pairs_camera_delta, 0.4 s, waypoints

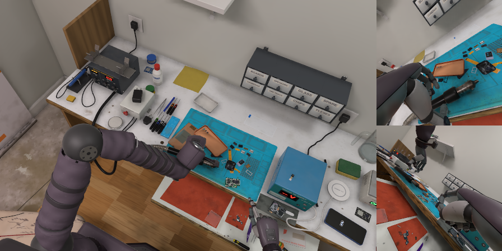R 256 364 1119, -8 -5 100, -1 -100 -5, 0, tips 35 89 106, 29 117 140, 6 32 67, -9 29 61, -21 30 56. L 38 129 1206, -7 52 85, -26 81 -52, 25, tips 15 -10 124, 15 -64 123, 6 -35 80, -9 -32 70, -22 -32 63. Camera 1932, 6 -54 -84

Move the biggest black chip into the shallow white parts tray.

R: thumb thumb_x=+0 thumb_y=+0 thumb_z=+0 middle middle_x=+0 middle_y=+0 middle_z=+0 ring ring_x=+0 ring_y=+0 ring_z=+0 little little_x=+0 little_y=+0 little_z=+1 | L: position x=+59 y=+26 z=-13 rotation rx=+0.1 ry=-2.7 rz=-4.5 grip=-10 thumb thumb_x=+1 thumb_y=-10 thumb_z=-2 index index_x=+1 index_y=+7 index_z=-2 middle middle_x=+0 middle_y=+0 middle_z=-2 ring ring_x=+0 ring_y=-1 ring_z=-2 little little_x=+0 little_y=+0 little_z=-1
